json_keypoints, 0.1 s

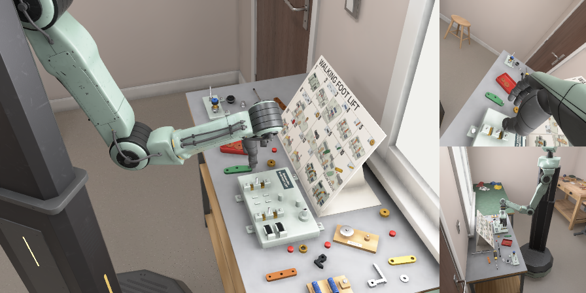R 316 -362 129, 3 1 -100, 90 42 3, 42, tips 19 26 149, 31 87 150, 8 86 150, -13 49 80. Base. Camera -578 -664 965, 70 31 -65, 37 -93 -5
{"arm": {"points": [312.3, -363.8, 248.6, 288.3, -375.3, 127.7, 344.0, -349.1, 129.8], "thumb": [19.1, 25.9, 149.0], "index": [31.1, 87.0, 149.9], "middle": [8.5, 86.3, 149.9], "ring": [-13.3, 48.6, 79.6]}, "base": [0.0, 0.0, 0.000]}

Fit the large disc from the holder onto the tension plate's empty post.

{"arm": {"points": [267.0, -391.7, 248.6, 240.9, -400.8, 127.8, 299.5, -381.6, 129.4], "thumb": [19.2, 25.7, 149.0], "index": [31.0, 87.0, 149.9], "ring": [-13.3, 48.4, 79.1]}, "base": [-0.1, 0.0, 0.000]}
